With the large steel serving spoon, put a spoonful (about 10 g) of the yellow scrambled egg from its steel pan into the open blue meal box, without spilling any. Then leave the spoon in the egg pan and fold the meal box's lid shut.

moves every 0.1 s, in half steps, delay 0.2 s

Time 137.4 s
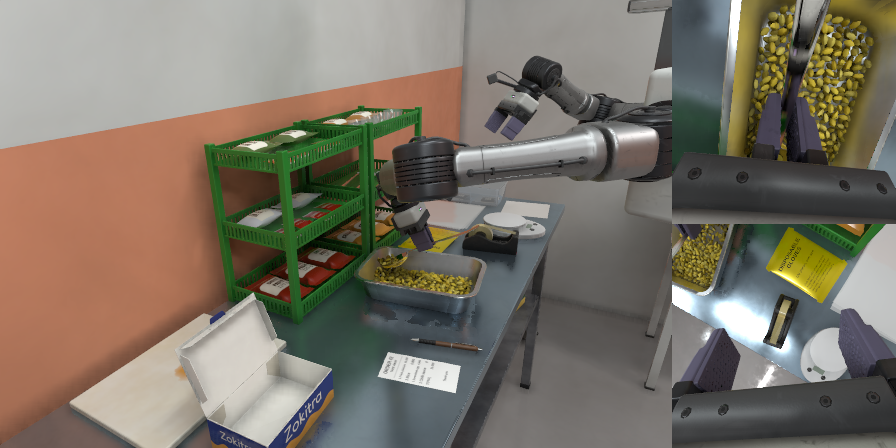C521 R610557562442582495490498599094e700555601 L553613504540590485461502408010e537547434

L544516474508486527500
L547522471509484531500
L548522473511484532500
L548520475511484532500
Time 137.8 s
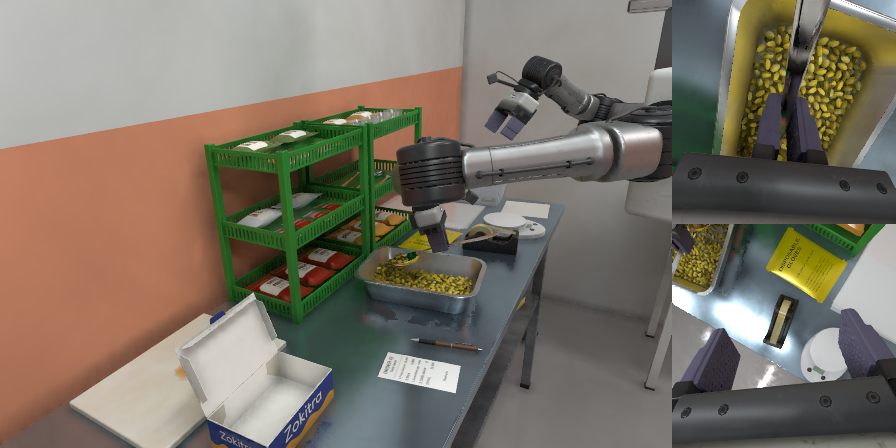C521 R610557561442582495490499599094e700555601 L562614499526596492469501405010e538546426

L544518474509484529500
L534514480509488523500
L524510486506492516500
hold
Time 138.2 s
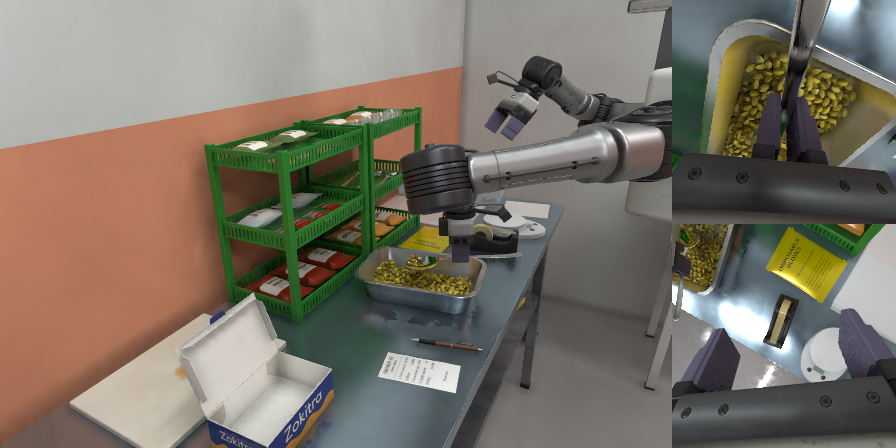C521 R610557561442582495490499599094e700555601 L572618493502600502481503402010e539548421

L502500499
hold
hold
hold
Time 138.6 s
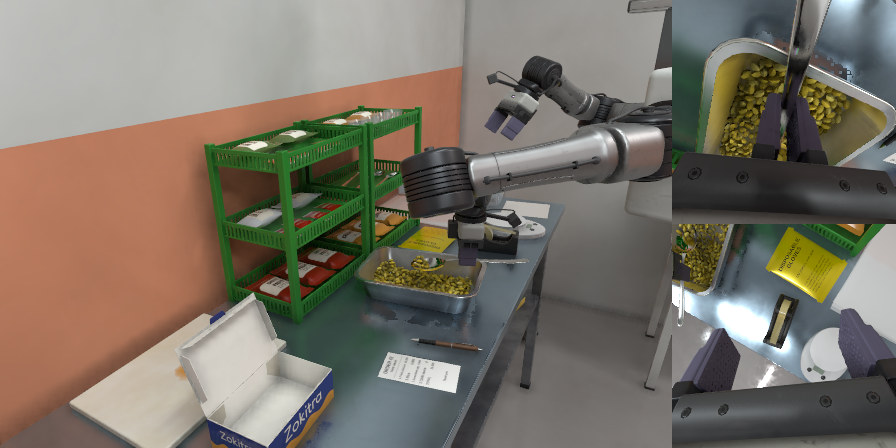C521 R610557561442582495490498599094e700555601 L574619492499600504482503402010e539548421

hold
L488494497505496505500
L473488493510492511500
L458480487513490514500
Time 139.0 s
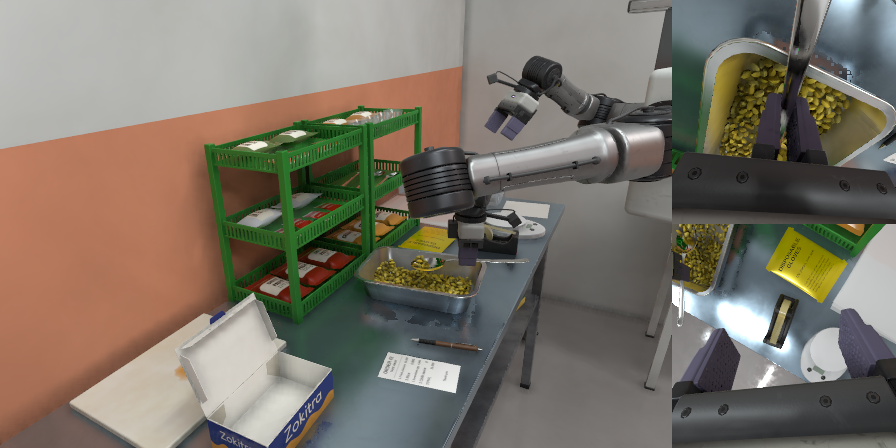C521 R610557561442582495490498599094e700555601 L573619492499600504483504402010e539548421

L446478478515488514500
L440484458512488511500
L440492437506490508500
L441498423502492507500
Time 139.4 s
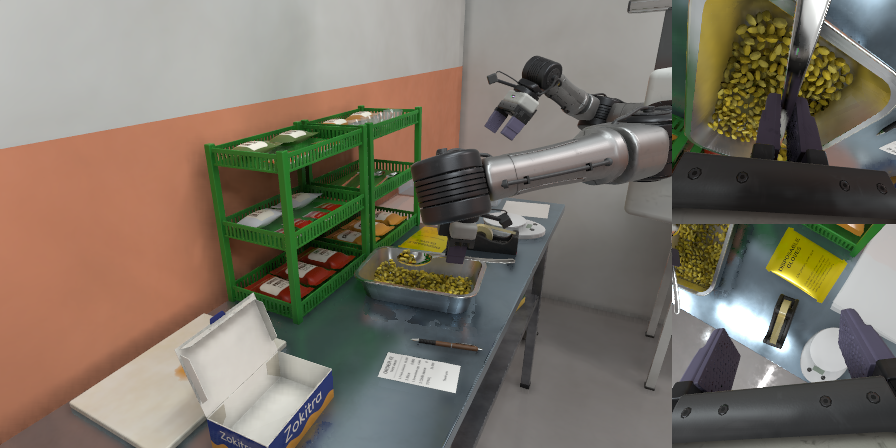C521 R610557562442582495490498599094e700555601 L563615488489598513490512401010e542547410

L442500419501492504500
L442502417499492504500
L440502419499492504500e561498423
L440500419501492504500e561500429
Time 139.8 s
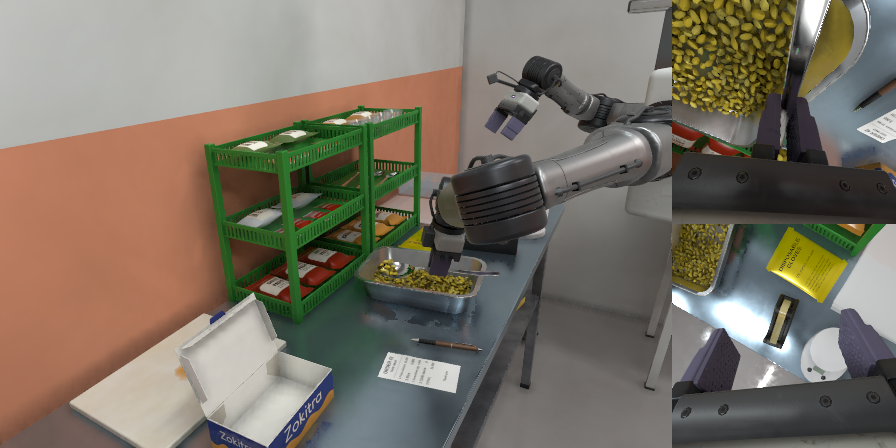C521 R610557561442582495490499599094e700555601 L551614472484598514496514401010e552545390

L442500417501492502500e559498439
L442502417500492502500e552494451
L442502419499492504500e548496458
L442500419499492504500e544502466
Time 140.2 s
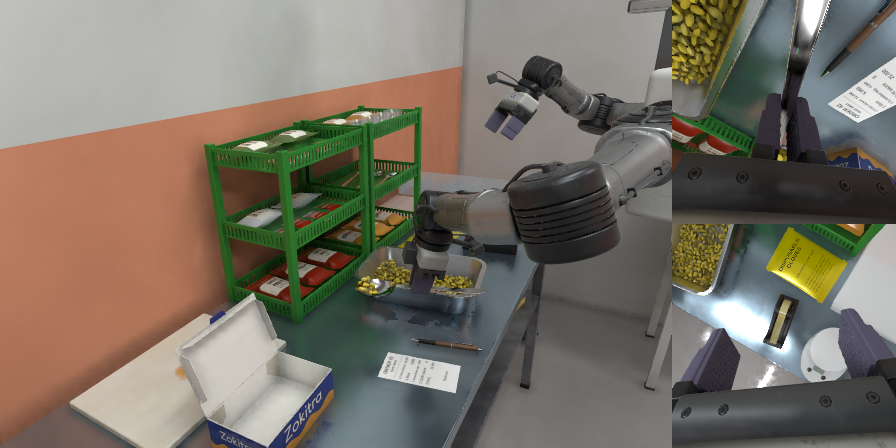C521 R610557561442582495490498599094e700555601 L538615454482597514501514401010e565544374

L442502417499492504500
L440502419499490504500
L438500420500488502500
L435500424500488502500e515502491
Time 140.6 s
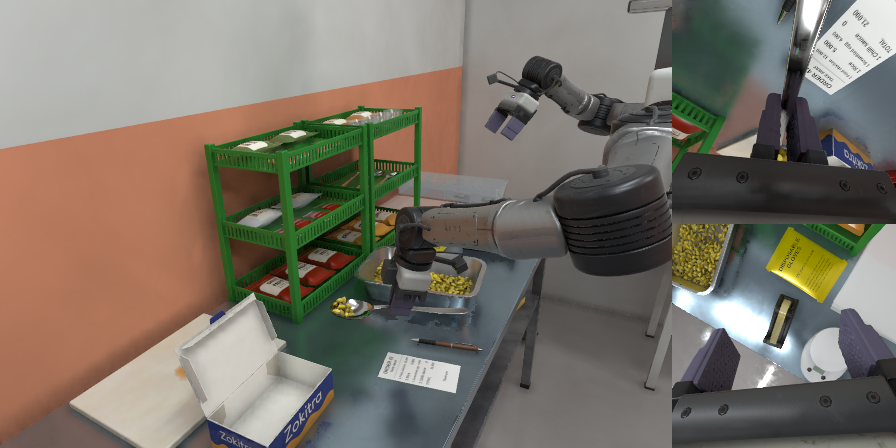C521 R610557561442582495490498599094e700555601 L525615436479597512507514401010e575544366

L434502426500488500500e507508496
L434502428500486500500e500506500
L435502430500486500500e493500504
L443500440500488500500e490504508
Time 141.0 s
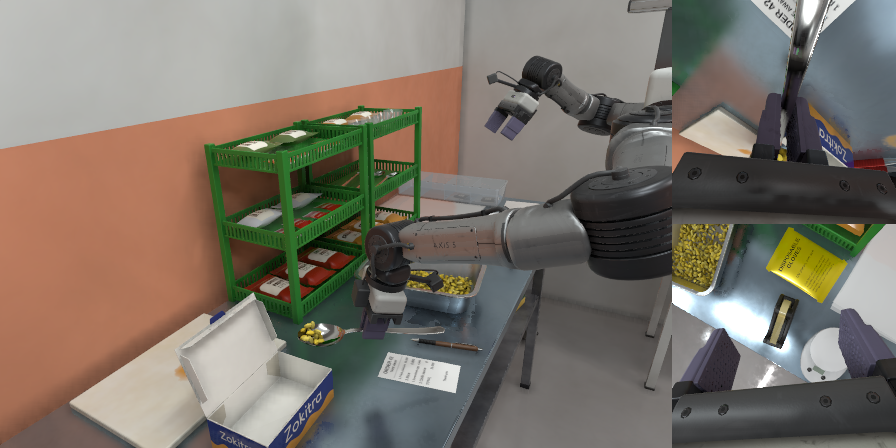C521 R610557561442582495490498599094e700555601 L509616417478597510518514403010e578544363

L453500451500488500500
L467500467
L481500479498496501500
L492500490
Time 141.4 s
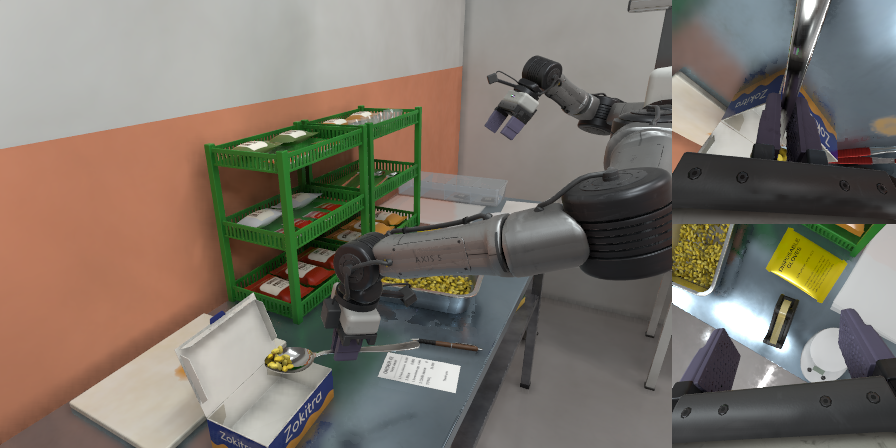C521 R610557561442582495490498599094e700555601 L499616407478597509525515404010e577544365

L497500497500498500500
hold
hold
hold
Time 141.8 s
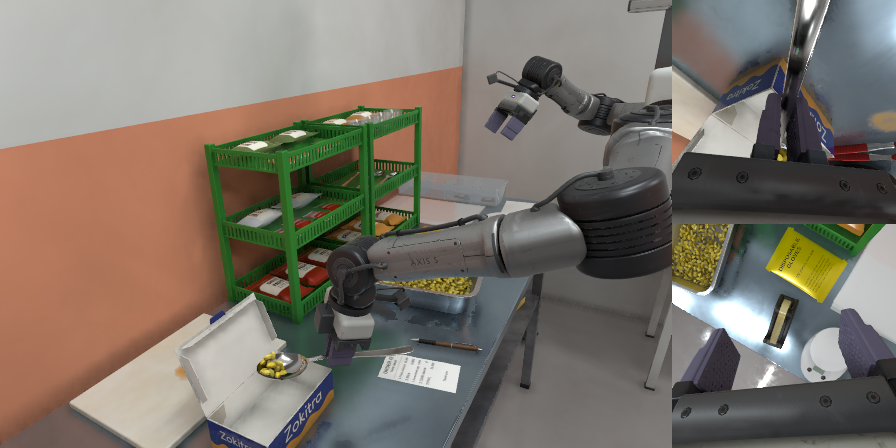C521 R610557561442582495490498599094e700555601 L497616405477597508527514405010e576544365

hold
hold
L498498500505500495500
L498496500511498488500
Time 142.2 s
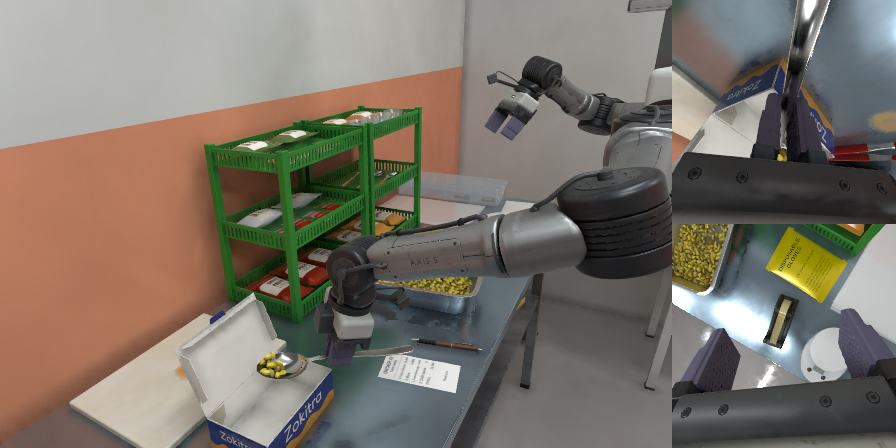C521 R610557561442582495490498599094e700555601 L497616405477597508526514405010e576544365

L494494499517498482500
L494494499522498477500
L494492499525496475500
L495492497525496475500
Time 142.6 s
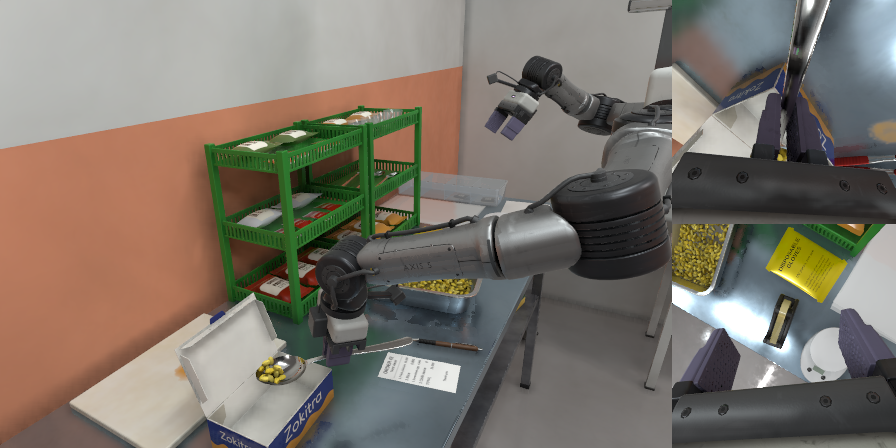C521 R610557561442582495490498599094e700555601 L496616405488598518529521407010e574545366

L494492499525496475500
L492492498525496475500
L492492500528494480500e479518519
L492494498530490487500e489516512
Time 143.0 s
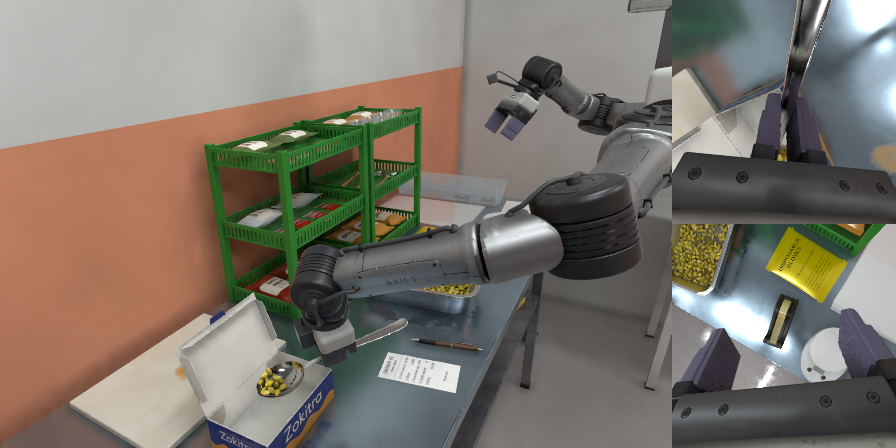C521 R610557561442582495490498599094e700555601 L495614405508592538538533414010e568547372

L494496499531486491500e497514505
L494498499530482495500
L492498498532482498500
L493498496532482498500
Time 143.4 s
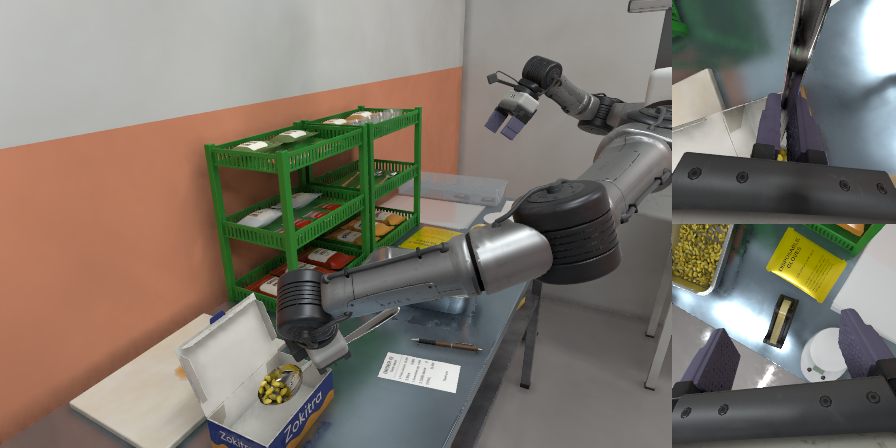C521 R610557561442582495490498599094e700555601 L494613405511581557548546425010e567550373

L492498498532482498500
L492498498530482497500
L492498498530482497500e513542497
L494496499531482500500e518554494
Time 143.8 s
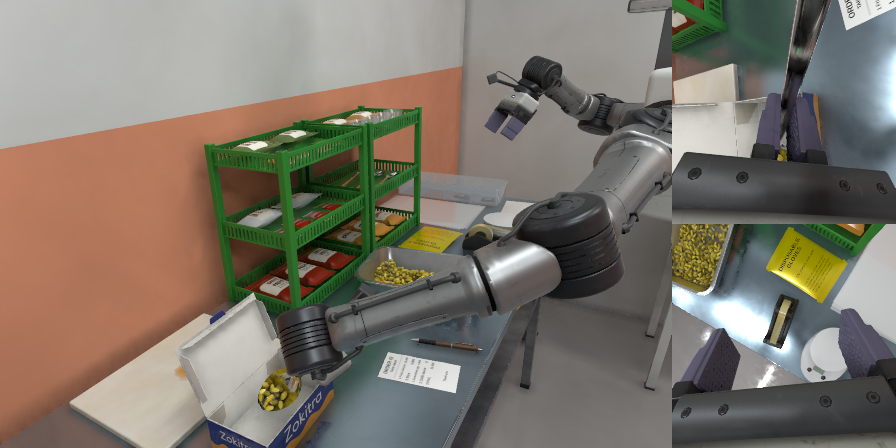C521 R610557561442582495490498599094e700555601 L492612404503565576558561445010e568554373

L496498499531480502500e527556492
L496498499528478503500e533554490
L496496499528478505500e537560491
L496494499527478507500e541562494
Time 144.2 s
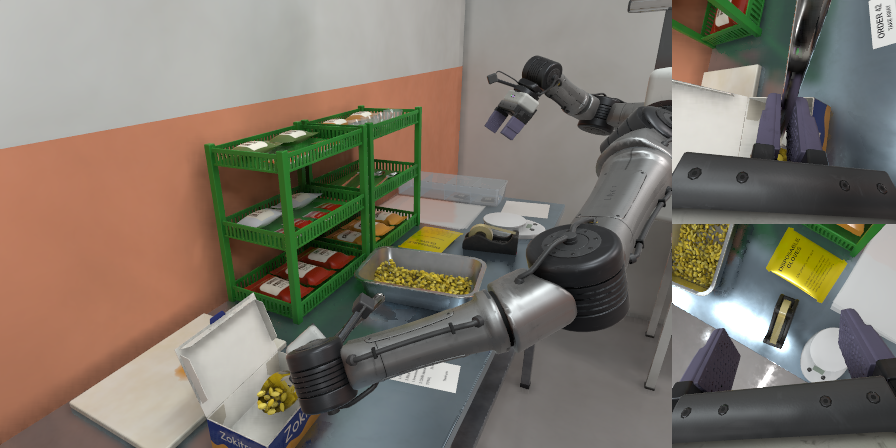C521 R610557561442582495490498599094e700555601 L491612404491546588564570469010e571564372

L498496501527476507500e542564498
L498496501527476507500e540566504
L498496500527478507500e539566510
L499494498529478507500e537566516
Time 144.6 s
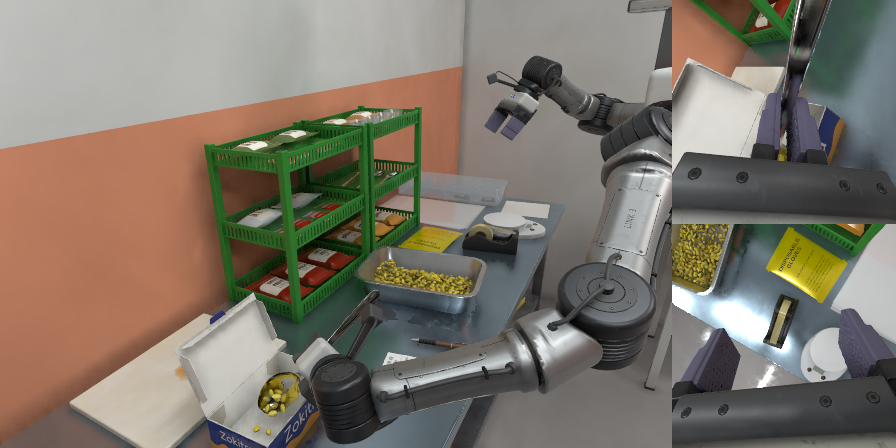C521 R610557561442582495490498599094e700555601 L490611404474527593564577496010e580577371

L499494498528476505500e536566519
L498496500526478504500
L498498500519484505500
L499498498514488503500
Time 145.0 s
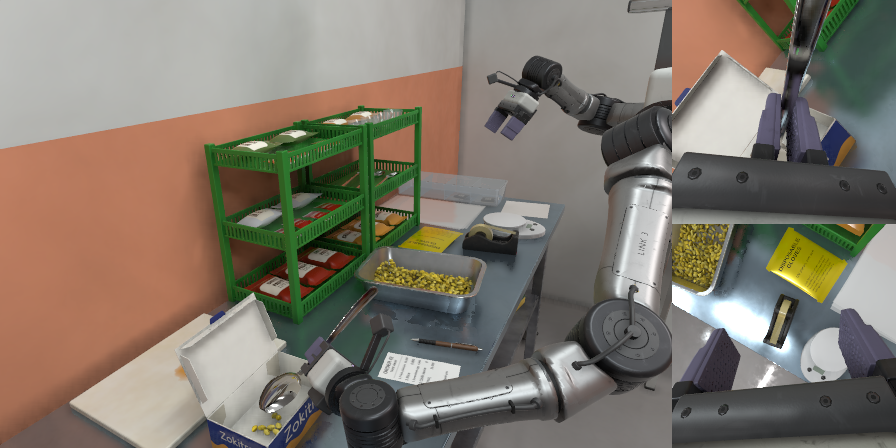C521 R610557561442582495490498599094e700555601 L490610403457506590559577523010e588592374

L499498498508494502500
hold
hold
hold
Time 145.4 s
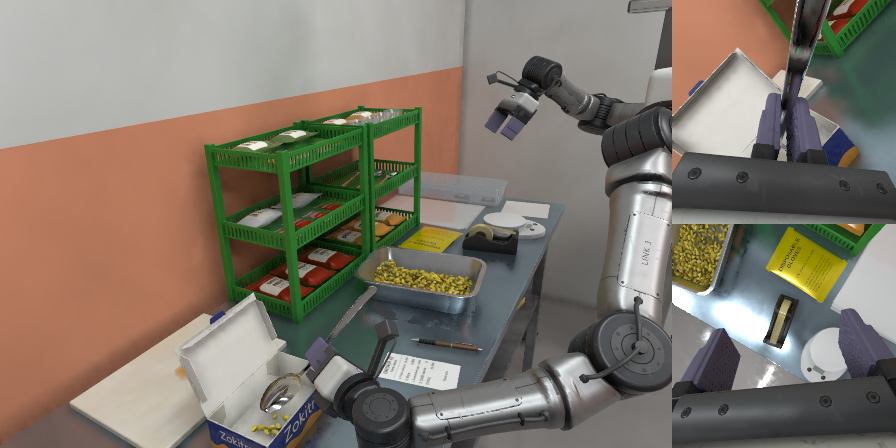C521 R610557561442582495490498599094e700555601 L490610403451497587556576534010e592598376

L504490501494506500500
L508482502487512503500
L510472501478516505500
L515466500472520503500
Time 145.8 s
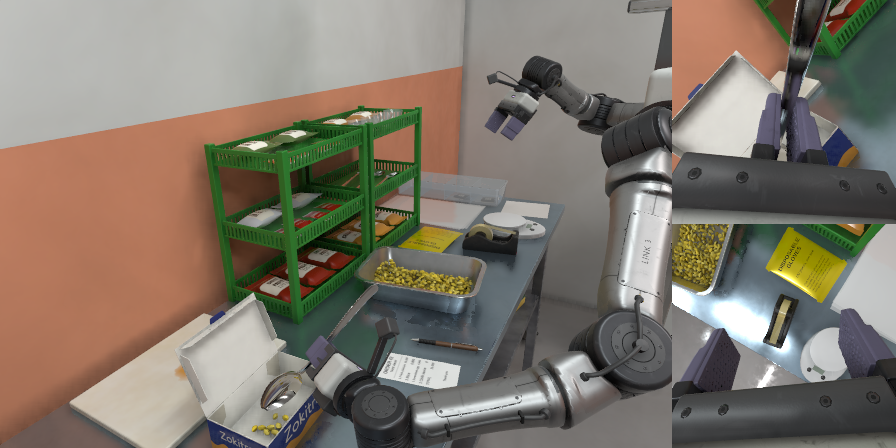C521 R610557562442582495490498599094e700555601 L490608403453500588556577530010e592597376

L518466501472524503500
L520468503472524503500
L524474512472524505500
L530480522472524505500
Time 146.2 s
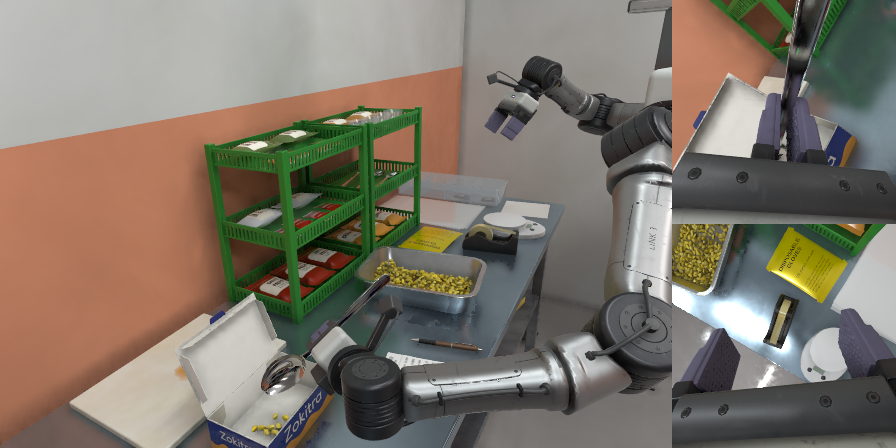C521 R610557561442582495490499599094e700555601 L494602403467517593557582505010e590587370

L537488532474526504500
L542492539476526504500
L545496542476526504500
L546498545474528504500
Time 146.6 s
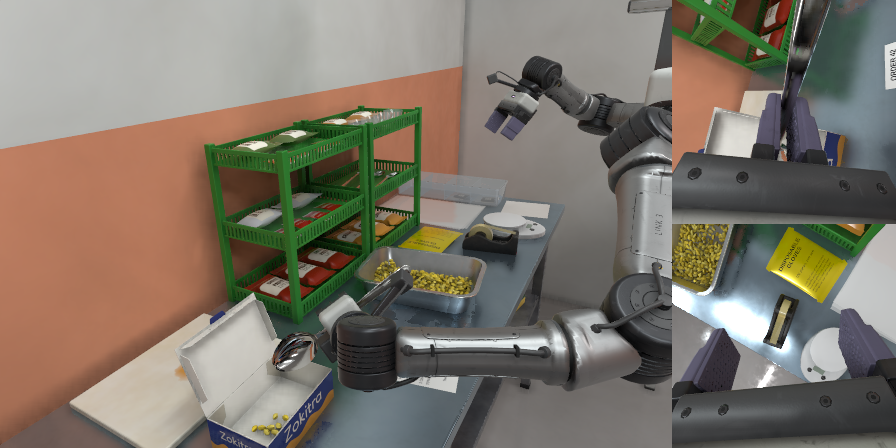C521 R610557561442582495490498599094e700555601 L501598409484535592552582478010e590579365

L548498547474528504500
L545498549476526504500
L545502551476526506500
L545504552476526506500
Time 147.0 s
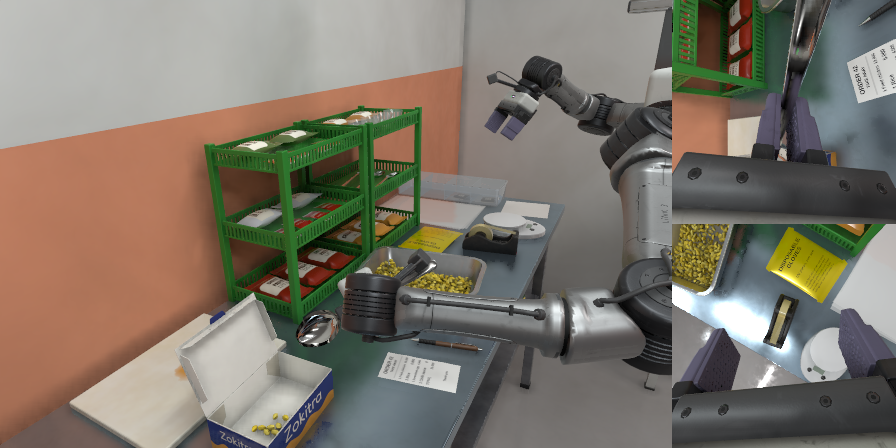C521 R610557561442582495490498599094e700555601 L512597420502554584541576450010e591571361

L545504557475526508500e485478500
L544506563475526508500e481478503
L543510567475524510500e473474508
L542514570475524510500e466472512
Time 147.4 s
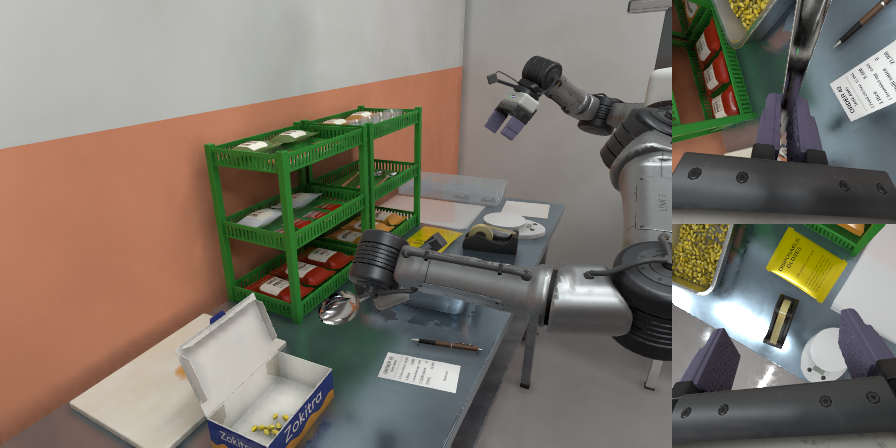C521 R610557561442582495490498599094e700555601 L521598431512568572527568432010e589566361

L542514572475524510500e459470516
L542514572474524512500e450470525
L542514572476524513500e444468533
L541514574477524511500e438466540
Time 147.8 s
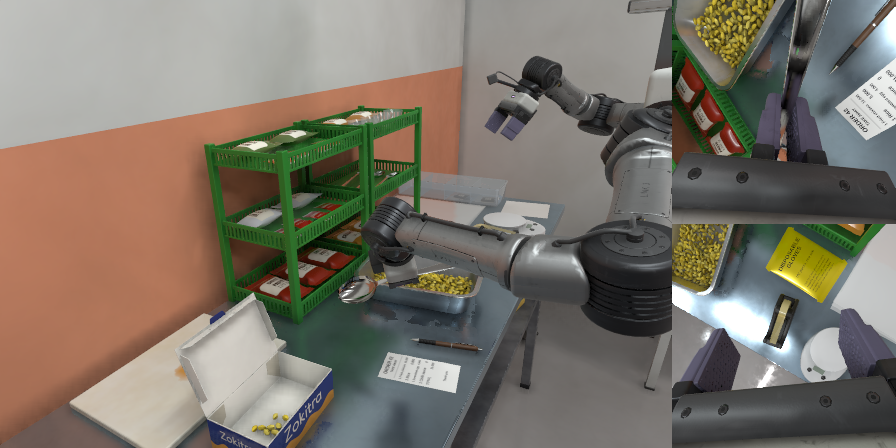C521 R610557561442582495490498599094e700555601 L531602447518582554508554416010e581560363

L542514572475524510500e431464551
L540514572474524512500e430466559
L540514572476524513500
L539512574476524513500
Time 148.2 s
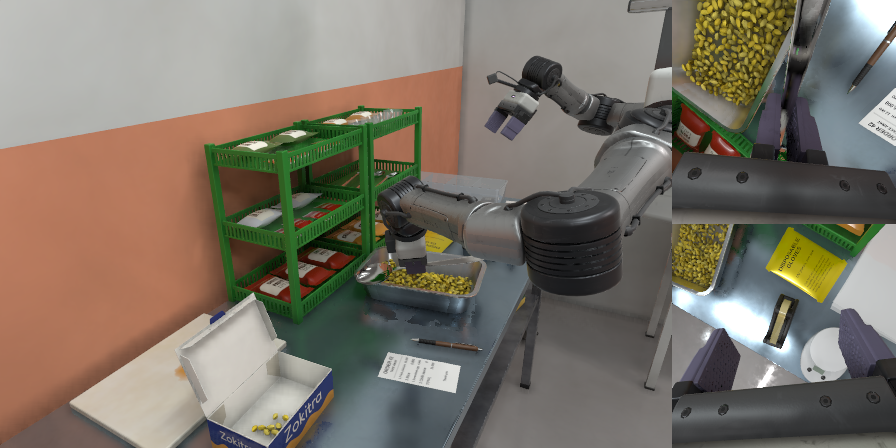C521 R610557561442582496490498599094e700555601 L540605463519592534488536408010e568553372

L539512574474524512500
L538514571475522510500
L536522569479520509500
L531534564483518508500
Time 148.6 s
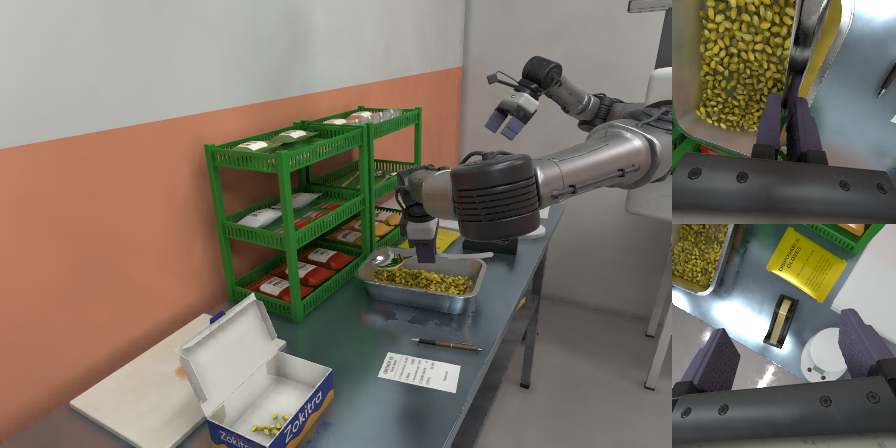C521 R610557561442582496490498599094e700555601 L549608479514598513468516407010e552544391

L520550550488510505500
L510560535495504503500
L505554520
L502542509
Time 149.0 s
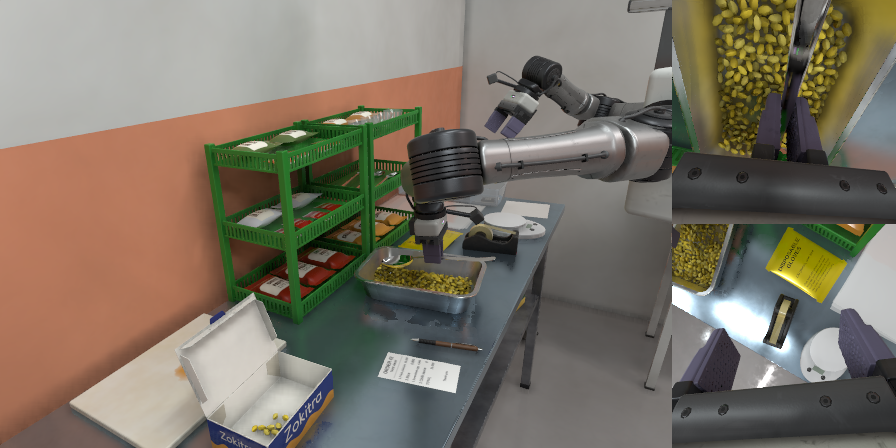C521 R610557562442582496490498599094e700555601 L554619492510600500458504409010e540541418

L499532504
L500524502
L500512500
hold
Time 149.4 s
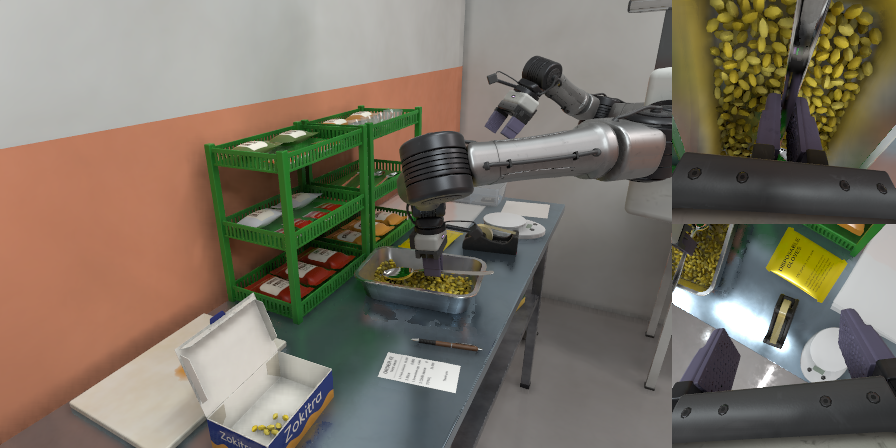C521 R610557561442582495490498599094e700555601 L555626494510600500458504409010e539543421

hold
hold
hold
hold
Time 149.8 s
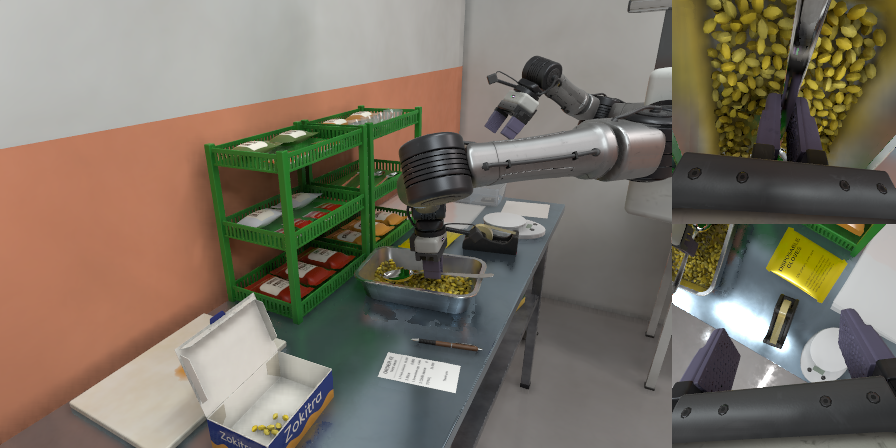C521 R610557561442582495490498599094e700555601 L555627493509600500458504409010e539543422

hold
hold
hold
hold
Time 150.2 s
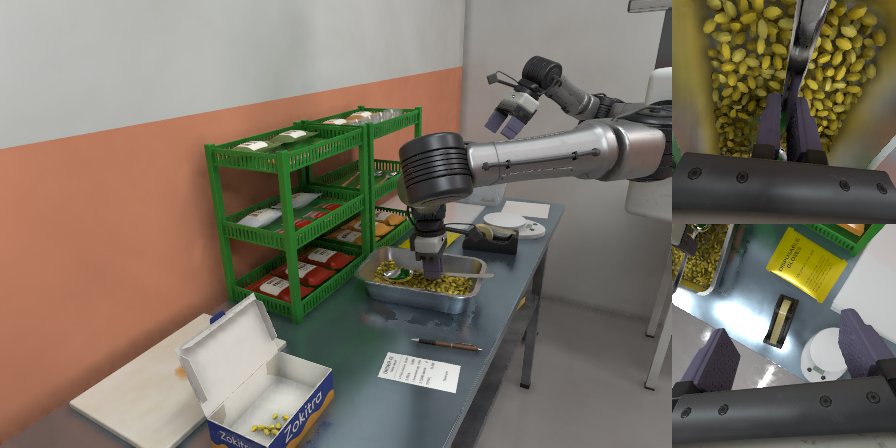C521 R610557561442582495490498599094e700555601 L555627493509600500458504409010e539543422

hold
hold
hold
hold
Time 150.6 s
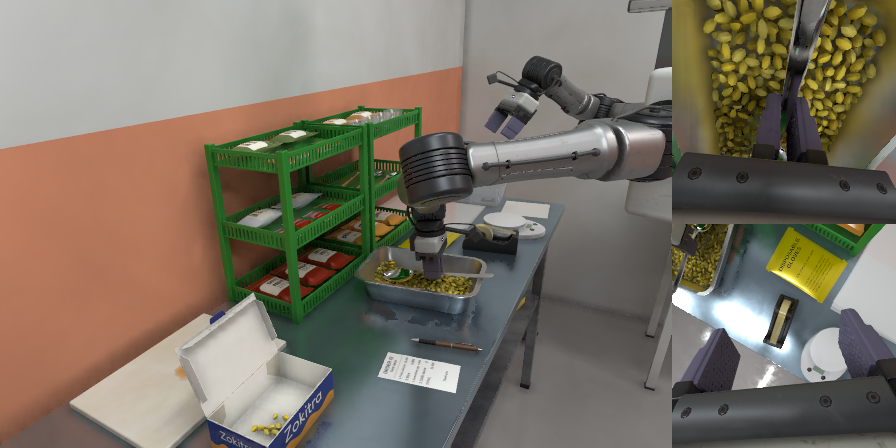C521 R610557561442582495490498599094e700555601 L555627493509600500458504409010e539543422

hold
hold
hold
hold
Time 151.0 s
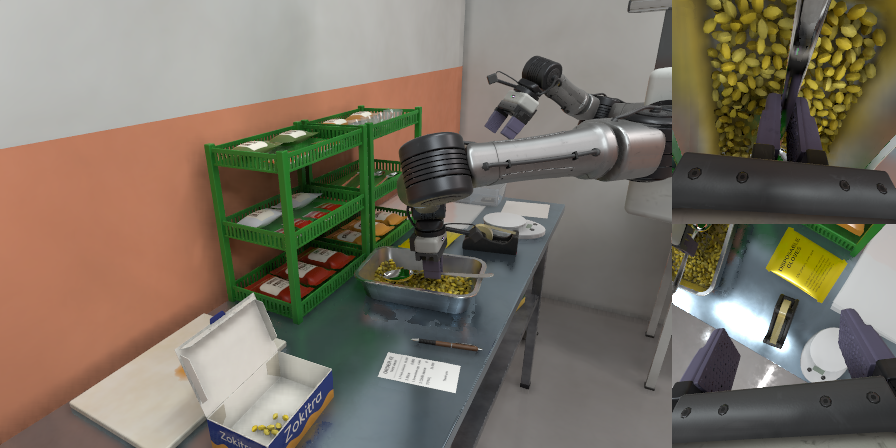C521 R610557561442582495490498599094e700555601 L555627493509600500458504409010e539543422

hold
hold
hold
hold
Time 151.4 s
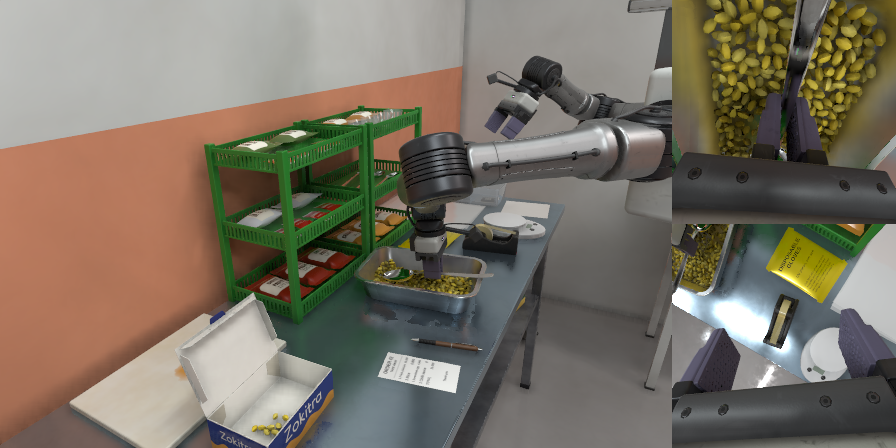C521 R610557561442582495490498599094e700555601 L555627493509600500458504409010e539543422

hold
hold
hold
hold
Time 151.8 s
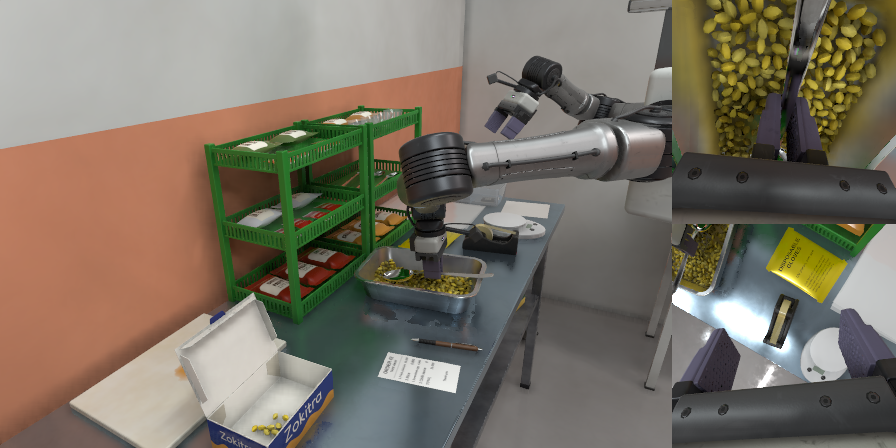C521 R610557561442582495490498599094e700555601 L555627493509600500458504409010e539543422

hold
hold
hold
hold
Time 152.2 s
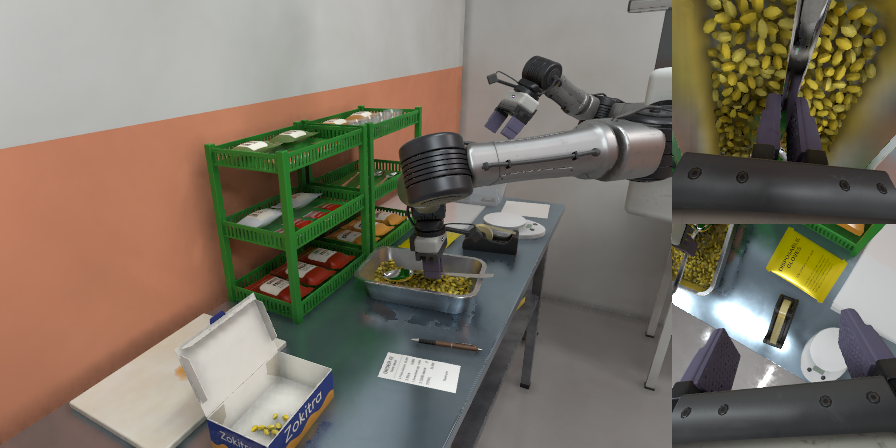C521 R610557561442582495490498599094e700555601 L555627493509600500458504409010e539543422

hold
hold
hold
hold
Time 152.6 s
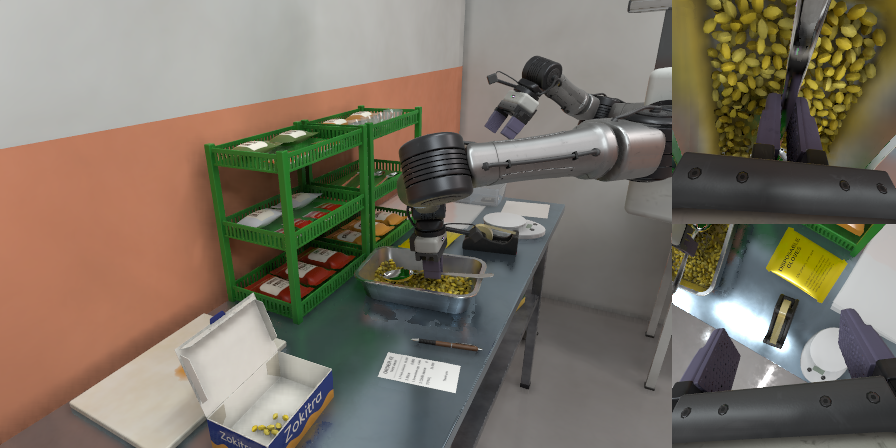C521 R610557561442582495490498599094e700555601 L555627493509600500458504409010e539543422

L500502500500500500526
hold
hold
hold
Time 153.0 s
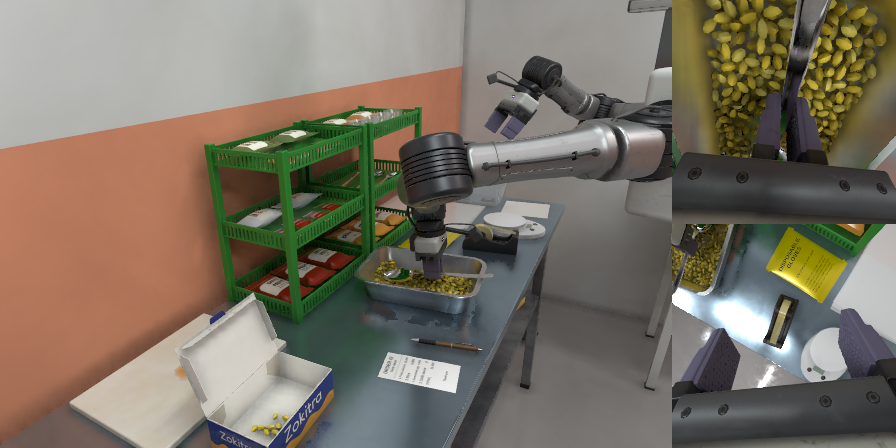C521 R610557561442582495490498599094e700555601 L555627493509600500458504409010e539543422

hold
hold
hold
hold
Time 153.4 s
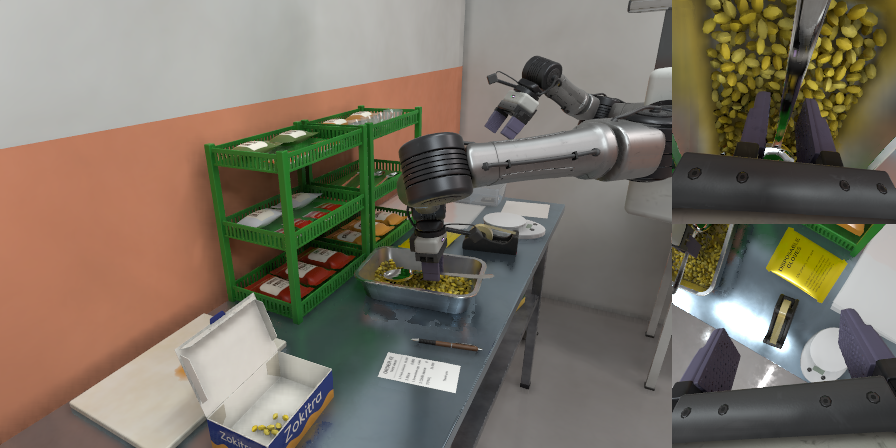C521 R610557561442582495490498599094e700555601 L555627493509600500458504409035e539543422

L500494500
L500482500
L500464500
L498442500
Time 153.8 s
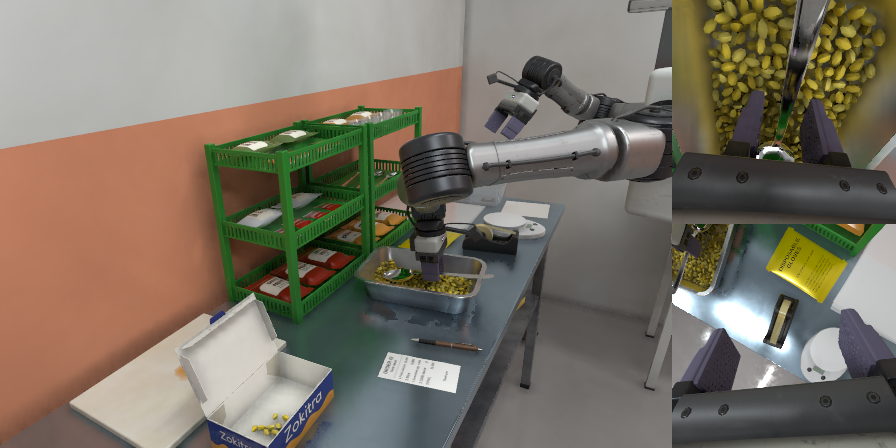C521 R610557561442582495490498599094e700555601 L555626493509600500458504409036e539543421

L491430494
L472430481501498504500
L453440465502496509500
L434458450503492513500
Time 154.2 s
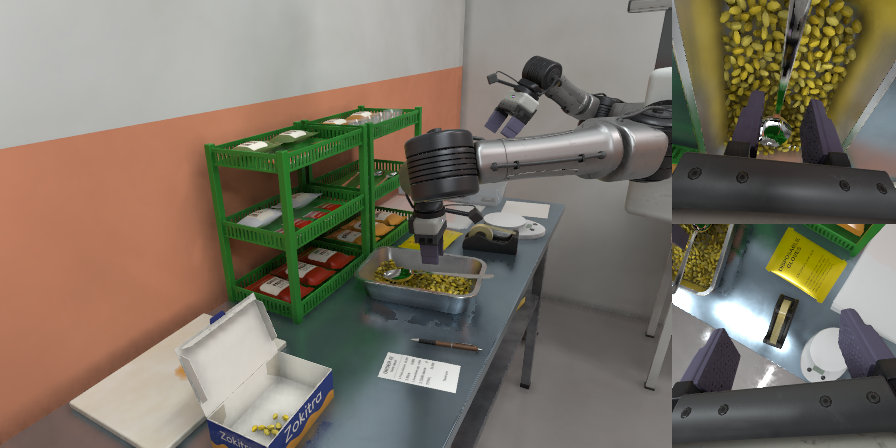C521 R610557562442582495490498599094e700555601 L552612492508600501458504409036e541540414

L420470441502492515500
L417474438502492517500
L417474438504492517500
L416474440504490517500
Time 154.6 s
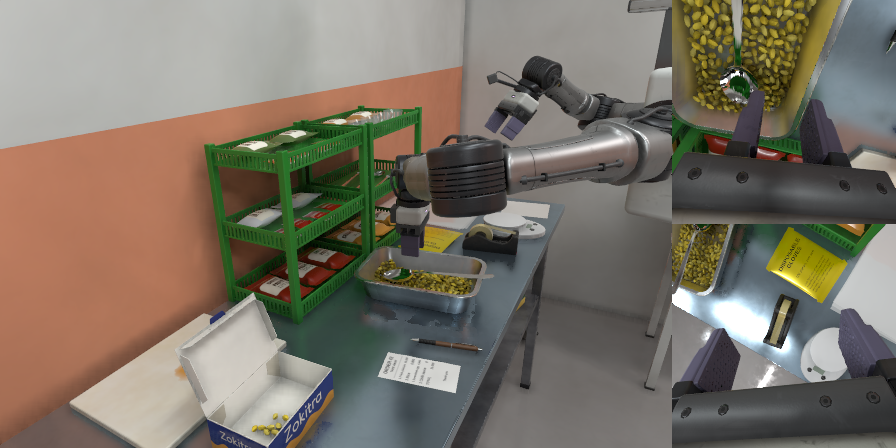C521 R610557561442582495490498599094e700555601 L538604481499600503462502407036e545541402

L417474438504490517500
L417474438504492517500
L414474439502492517500
L414474439502492517500e523514473
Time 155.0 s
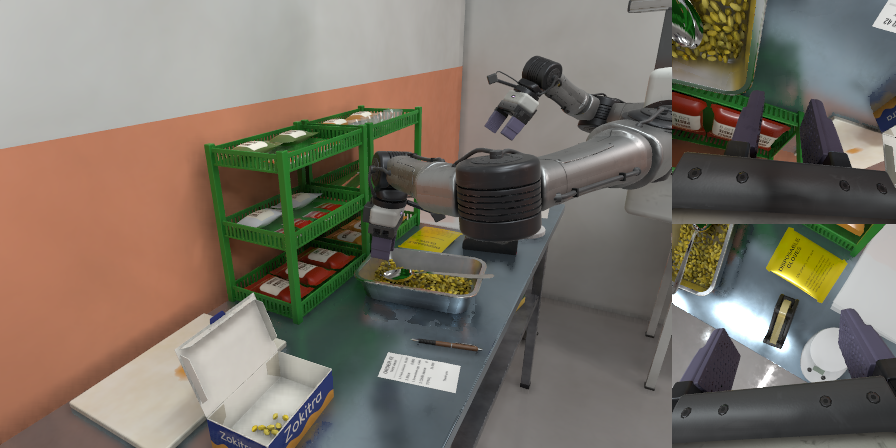C521 R610557561442582495490498599094e700555601 L518598466484599506469501405036e554544387

L416474440504492517500e521516474
L419474438504492517500e518514480
L419474438504492517500
L417472438504490517500
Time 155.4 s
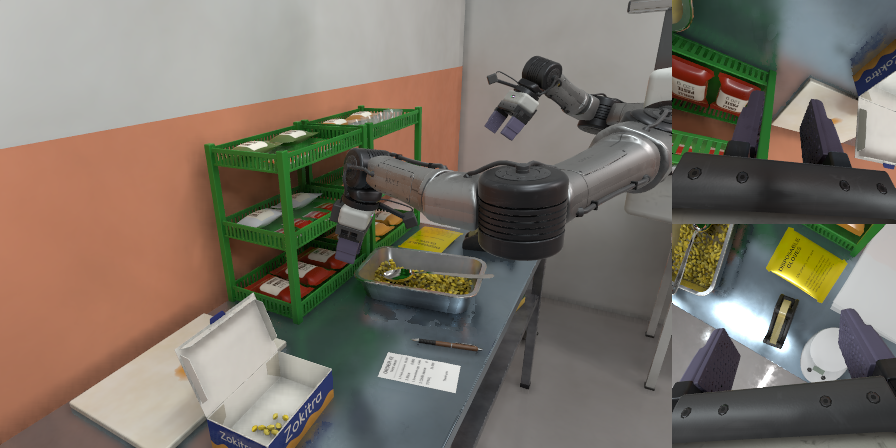C521 R610557561442582495490498599094e700555601 L501593454473596507474500403036e557547383

L414474439502490517500
L412478441502492515500
L410484446503494513500
L409492452501496511500
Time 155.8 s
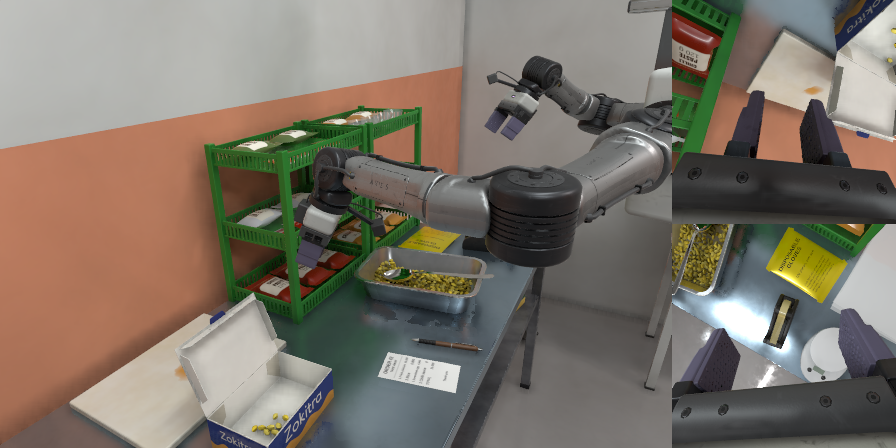C521 R610557561442582495490498599094e700555601 L483587441461592507481500402036e559547380

L406500458500498506500
L405506461501498504500
L407512466
L418512473
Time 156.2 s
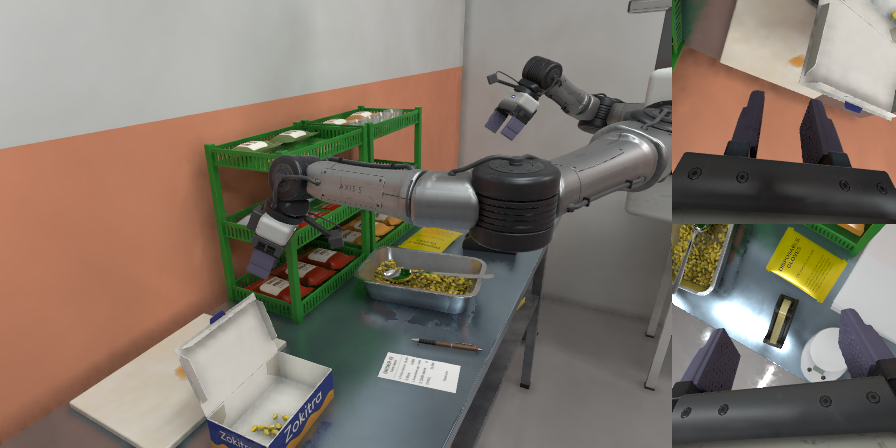C521 R610557561442582495490498599094e700555601 L463586430456590507484500401036e555545385

L435510479
L456508487e474488553
L475506494e482492537
L490502499e494496517
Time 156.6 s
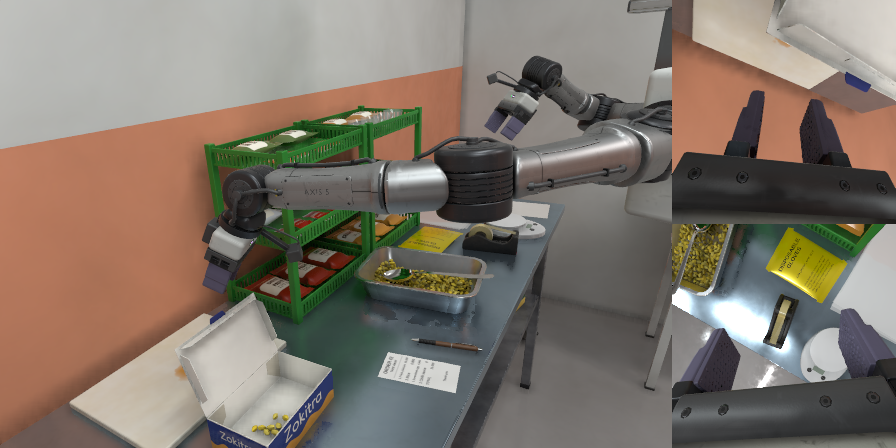C521 R610557561442582496490498599094e700555601 L446589423455589507484500401036e546541402

L498500501e499498504
hold
hold
L500514500
